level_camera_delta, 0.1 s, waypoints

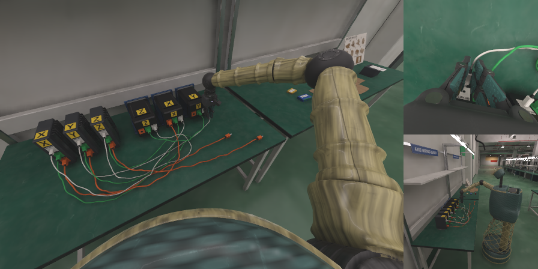R 45 606 745, 0 100 2, -88 1 -47, 12. Base. Head -8 47. Camera 677, 0 73 68, 100 0 0

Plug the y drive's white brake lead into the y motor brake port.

R494500508500500500488 E501499
